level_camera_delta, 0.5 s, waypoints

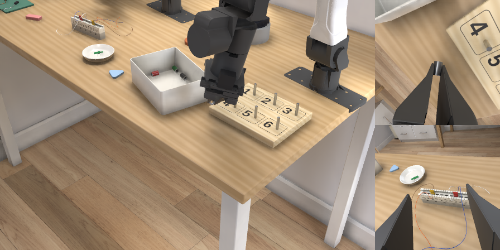R -277 457 1289, -29 32 -90, -95 4 32, 75. L 47 512 769, -24 97 1, 97 24 -6, 11. Camera 580, -1 60 80, 100 1 0

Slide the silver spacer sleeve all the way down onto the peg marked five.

L557485506433518503490
